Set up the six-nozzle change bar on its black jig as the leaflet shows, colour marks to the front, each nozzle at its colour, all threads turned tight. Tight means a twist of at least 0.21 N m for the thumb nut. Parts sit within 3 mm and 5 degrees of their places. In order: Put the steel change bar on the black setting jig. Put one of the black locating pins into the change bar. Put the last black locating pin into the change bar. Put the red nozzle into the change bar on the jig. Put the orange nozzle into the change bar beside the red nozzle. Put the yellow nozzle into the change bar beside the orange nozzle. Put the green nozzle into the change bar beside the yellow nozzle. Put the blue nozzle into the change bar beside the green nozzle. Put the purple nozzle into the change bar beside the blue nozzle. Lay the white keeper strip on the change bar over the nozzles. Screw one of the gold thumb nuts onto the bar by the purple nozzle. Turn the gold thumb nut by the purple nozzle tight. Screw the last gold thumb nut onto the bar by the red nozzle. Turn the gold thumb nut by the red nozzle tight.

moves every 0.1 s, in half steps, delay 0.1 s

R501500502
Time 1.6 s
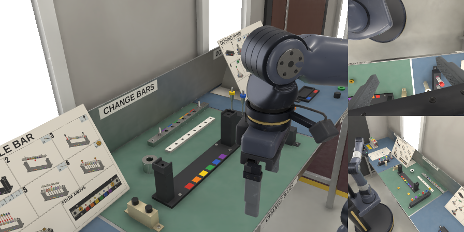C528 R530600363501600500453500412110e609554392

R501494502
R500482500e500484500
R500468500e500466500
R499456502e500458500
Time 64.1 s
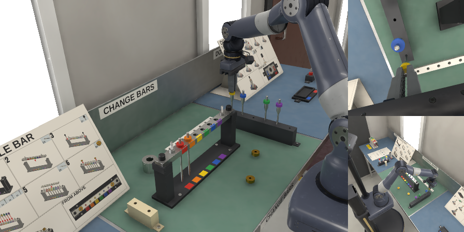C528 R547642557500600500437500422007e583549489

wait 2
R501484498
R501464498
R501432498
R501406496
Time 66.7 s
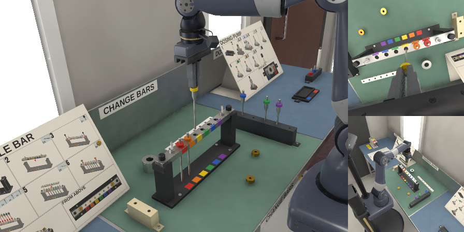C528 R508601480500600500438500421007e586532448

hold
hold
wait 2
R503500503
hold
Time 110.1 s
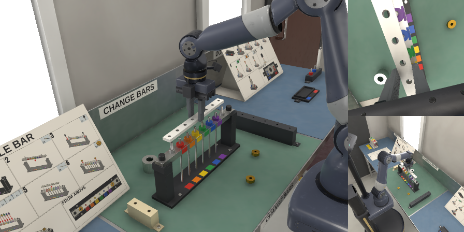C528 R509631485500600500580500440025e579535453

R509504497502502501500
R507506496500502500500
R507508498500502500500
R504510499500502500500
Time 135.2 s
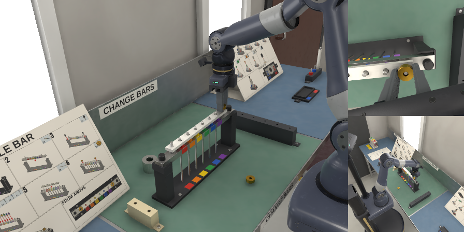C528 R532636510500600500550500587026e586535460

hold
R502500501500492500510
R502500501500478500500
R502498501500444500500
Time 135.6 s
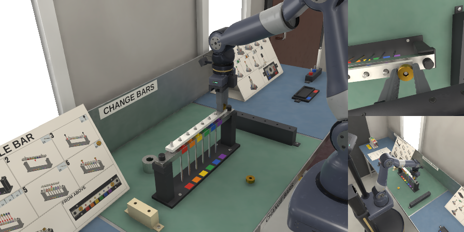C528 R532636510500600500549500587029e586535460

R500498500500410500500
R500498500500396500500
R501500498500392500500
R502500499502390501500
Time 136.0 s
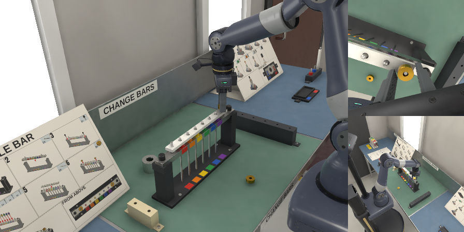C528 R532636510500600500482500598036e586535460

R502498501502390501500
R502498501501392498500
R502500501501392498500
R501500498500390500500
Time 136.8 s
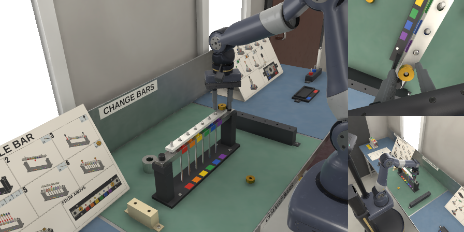C528 R532636510500600500404500473036e586535460

R502500501500392500500
R502498501500392500500
R501498498501392498500
R501498498501390498500
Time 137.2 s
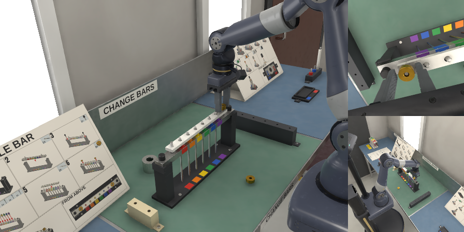C528 R532636510500600500445500416036e586535460

R500500500500390500500
R502500501500392500500
R502500501500392500500
R502498501500392500500
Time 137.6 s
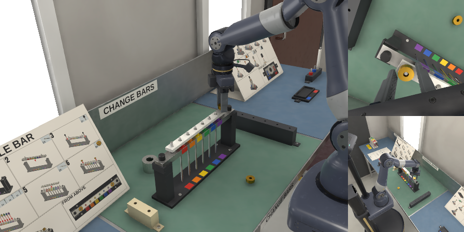C528 R532636510500600500525500403036e586535460

R502498501502392501500
R502500499502390501500
R502500499501392498500
R500498500501392498500
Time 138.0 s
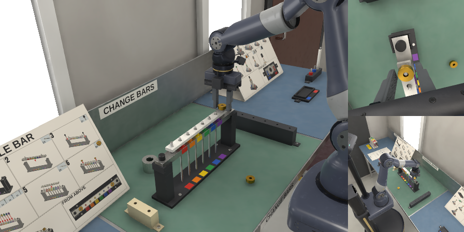C528 R532636510500600500593500463036e586535460

R500498500500392500500
R502500501500392500500
R502500501500400500463
R502500499500442500500
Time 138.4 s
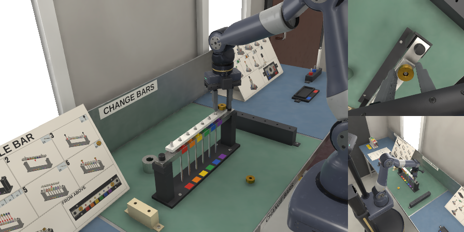C528 R532636510500600500594500533036e586535460

R502498499502492501500
R502498501500548500500
R502500501500590500500
R502500501500606500500
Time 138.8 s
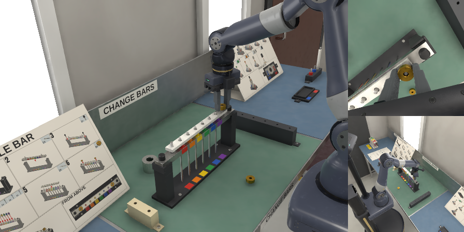C528 R532636510500600500591500542026e586535460

R502500501499608502500
R502500501499610502500
R502498501499610502500
R502498501499610502500
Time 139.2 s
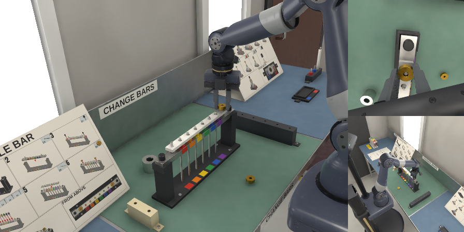C528 R532636510500600500588500453026e586535460

R502498501499610502500
R502500501499610502500
R502500501500610500500
R502500499500608500500
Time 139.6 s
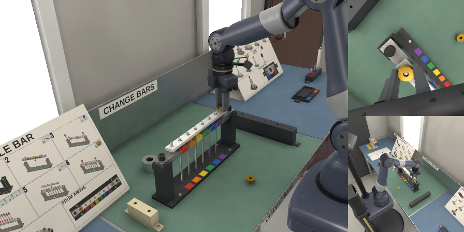C528 R532636510500600500525500403026e585535460

R502500499499610502500
R502498499499610502500
R502498499500608500500
R502498499500610500500
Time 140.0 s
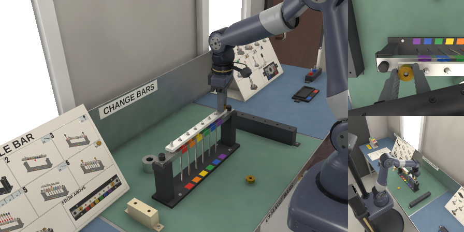C528 R532636510500600500454500411026e586535460

R502498499499610502500
R502498499499608502500
R502498499499610502500
R502498499499610502500
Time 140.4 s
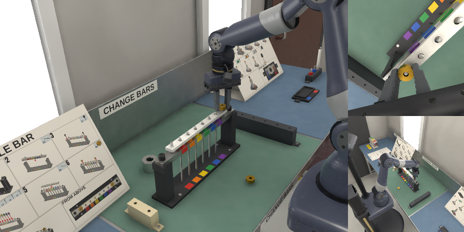C528 R532636510500600500403500474026e586535460

R502498499499608502500
R502498499499610502500
R502498499499610502500
R502498499499610502500
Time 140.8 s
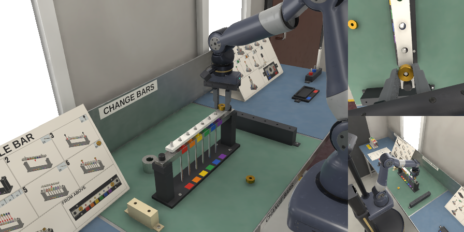C528 R532637510501600500416500554026e585535460

R502498499499610502500
R502498499499610502500
R502498501499610502500
R502498501499610502500
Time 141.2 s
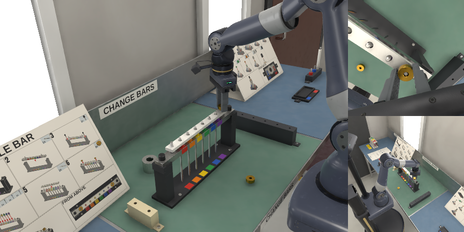C528 R532637510500600500493500600026e585535461

R502498501500602500500
R502498501500562500500
R502498501502522501500
hold
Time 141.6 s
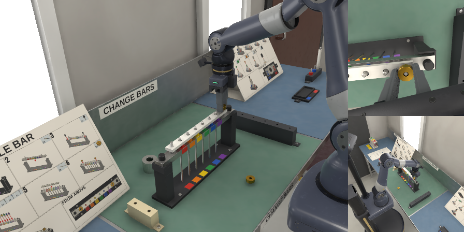C528 R532637510500600500549500587026e585535461

hold
R502498501500492500510
R502498501500478500500
R502498499500444500500
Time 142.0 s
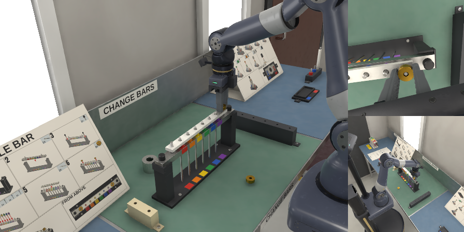C528 R532637510500600500549500587029e586535460

R502500499500410500500
R502500501500394500500
R500500500502390501500
R501500498502392501500
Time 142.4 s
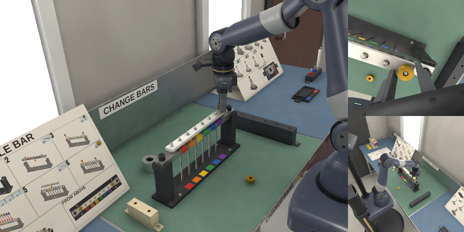C528 R532637510500600500492500600036e586535461

R502498499501392498500
R502498501501392498500
R502500501500390500500
R502500501500392500500
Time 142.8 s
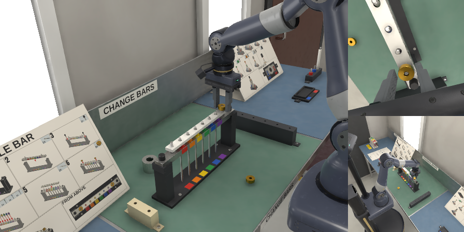C528 R532637510500600500415500553036e586535460

R502498501501392498500
R501498498501390498500
R501500498500390500500
R502500501500392500500
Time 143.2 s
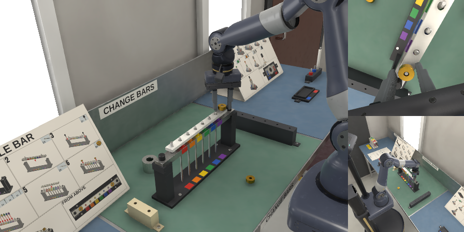C528 R532636510500600500401500483036e586535460

R502498501500390500500
R502498501501392498500
R502500501501392498500
R500500500500390500500
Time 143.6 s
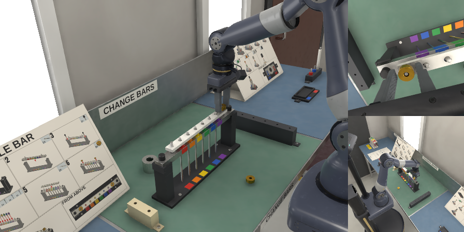C528 R532636510500600500445500416036e586535460

R500498500500390500500
R502498499500392500500
R502500499500392500500
R502500501502392501500
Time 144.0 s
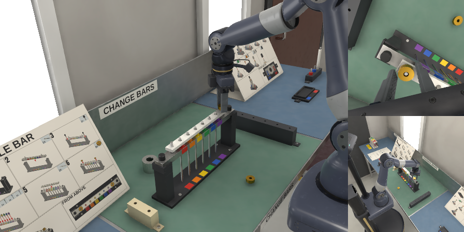C528 R532636510500600500534500406036e586535460

R502500501502390499500
R502498499501390498500
R500498500500392500500
R500500500500392500500
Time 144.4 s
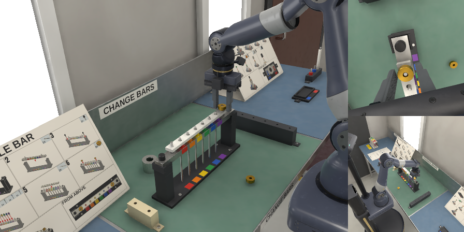C528 R532637510500600500589500453036e586535460

R502500501500392500500
R502498501500392500500
R502498501500398500463
R501500498502442501500
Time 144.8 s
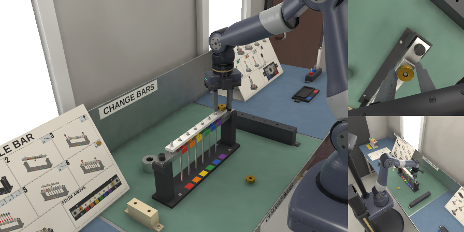C528 R532637510500600500594500534036e586535461

R501500498502492501500
R502500499500546500500
R502500501498586499500
R502500501498602499500
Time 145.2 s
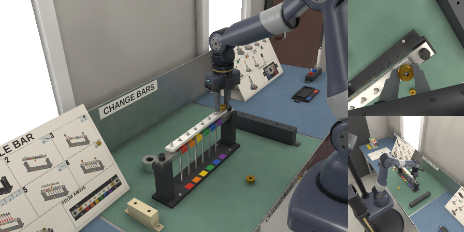C528 R532637510500600500590500543026e586535460

R502500501499606502500
R502500501499604502500
R502500501499606502500
R502500501500606500500
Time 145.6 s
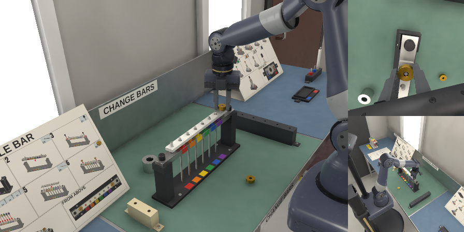C528 R532637510500600500594500467026e585535460

R502500501500604500500
R502500501499606502500
R502500501499604502500
R502500499500604500500
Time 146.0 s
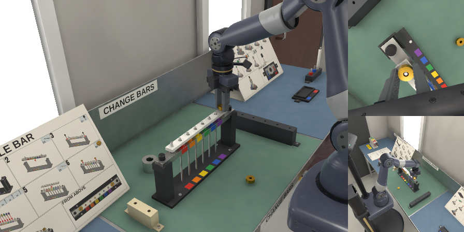C528 R532637510500600500533500406026e586535461

R502500499500606500500
R502500499500604500500
R502500499499604502500
R502500499499604502500
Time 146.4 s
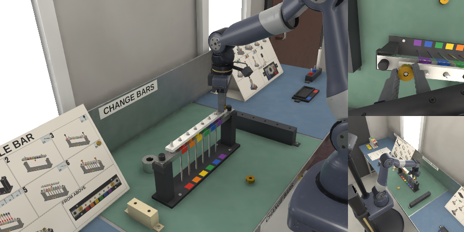C528 R532637510500600500464500407026e585535460

R502500499500604500500
R502500499500604500500
R502500499499602502500
R502500499499586502500
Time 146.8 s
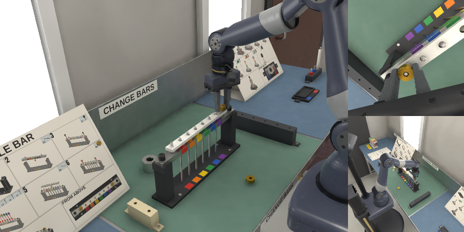C528 R532637510500600500408500460026e585535460

R502500499499566502500
R502500499499554502500
R502500499499548502500
R502498499500544500500
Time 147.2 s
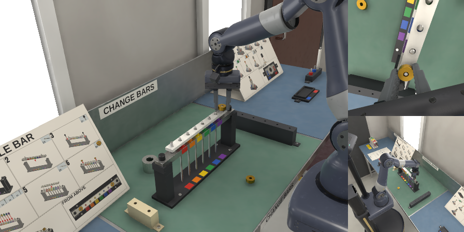C528 R532637510500600500401500514026e586535460

R502498499500542500500
R502498499499542502500
R502500499499544502500
R502500501500544500500
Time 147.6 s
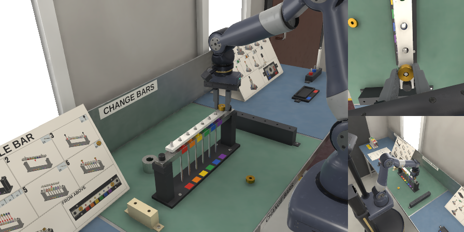C528 R532637510500600500413500549026e586535460

R502498501500500500500
hold
hold
hold
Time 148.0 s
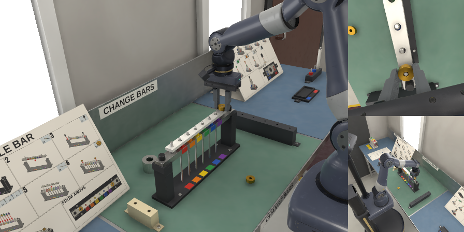C528 R532637510500600500415500553027e586535460

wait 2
R502498499500504500500
R502498499500510500500
R502498499500514500500
R502498499500516500500
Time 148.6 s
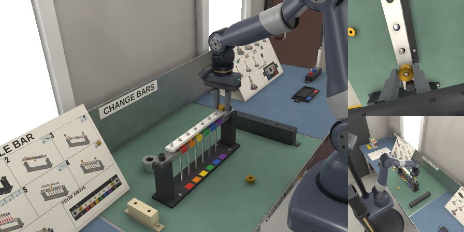C528 R532637510500600500418500557027e586535460

hold
hold
R502500501499508502500
R502500501499514502500
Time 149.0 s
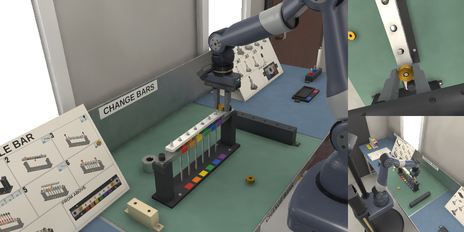C528 R532637510500600500421500562027e586535460

R502500501500516500500
R502500499500514500500
hold
R502498499500504500500
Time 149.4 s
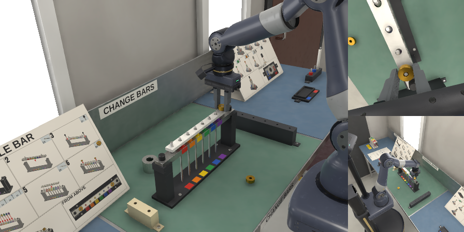C528 R532637510500600500427500568027e586535460

hold
hold
R502498499500506500500
R502498499500512500500
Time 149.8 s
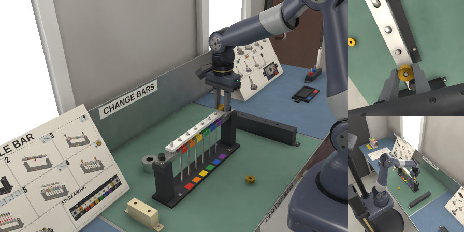C528 R532637510500600500428500569027e586535460

R502498501500514500500
R502500501500514500500
R502500501500510500500
hold
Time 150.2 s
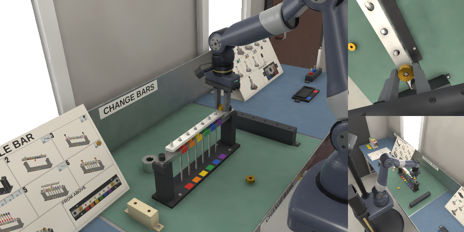C528 R532637510500600500435500576027e585535460

hold
R502498499500506500500
R502498499500512500500
R502500499500514500500
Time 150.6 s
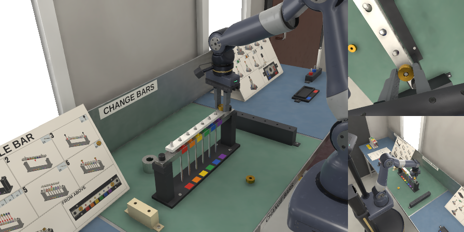C528 R532637510500600500437500578027e585535460

R502500499500514500500
hold
hold
R502498499500506500500
